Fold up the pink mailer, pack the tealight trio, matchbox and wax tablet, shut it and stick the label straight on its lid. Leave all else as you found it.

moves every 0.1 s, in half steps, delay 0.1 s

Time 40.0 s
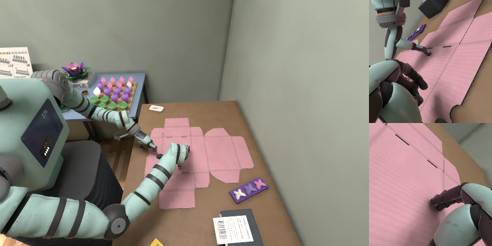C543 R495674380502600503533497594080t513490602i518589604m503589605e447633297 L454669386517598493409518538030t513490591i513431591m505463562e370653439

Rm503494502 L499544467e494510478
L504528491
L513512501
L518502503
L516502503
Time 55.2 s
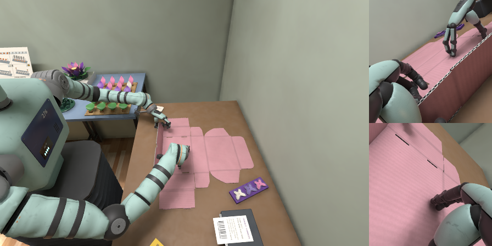C543 R495674380502600503533497594080t513491602i518589604m504589605e447633297 L468669427516589458408529527030t513490591i513431591m505463563e369634464

hold
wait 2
Rm502495503
hold
Rm501495503
hold
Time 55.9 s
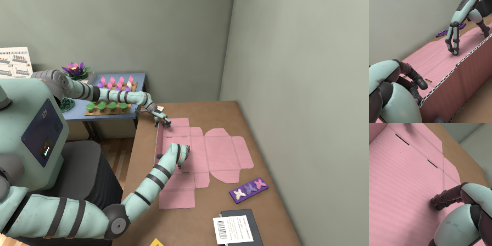C543 R495674380502600503532497595080t513491602i518589604m503589605e447633297 L468669427516589458408529527030t513490591i513431591m505463562e369634464

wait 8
Rm502496502
L511500500500504500500
L530496500504514502500
L547494497510526502500
L557492483513538501500
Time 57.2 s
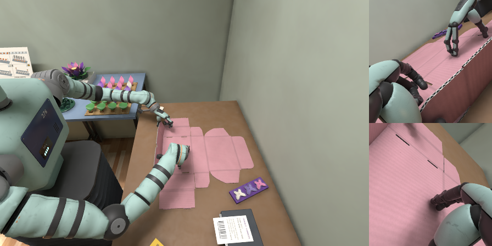C543 R495674380502600503533497595080t512491602i518589604m503590605e447633297 L473668427511591460412528538030t513490591i513431591m505463562e377633464

L556490467515544500500
L543488451516546498500
L529488443516546498500
L512490442515542496500
L499492443511538494500
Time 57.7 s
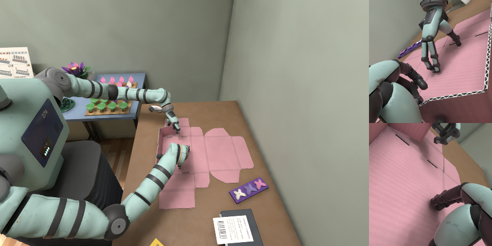C543 R495674380502600503532497595080t513491602i518589604m504589605e447633297 L482666414498596471437521575030t513490591i513431591m505463562e399629459

L490494448507534494500
L483498453503532493500
L474502458503530493500
L472504464503526493500
L472506470502520494500
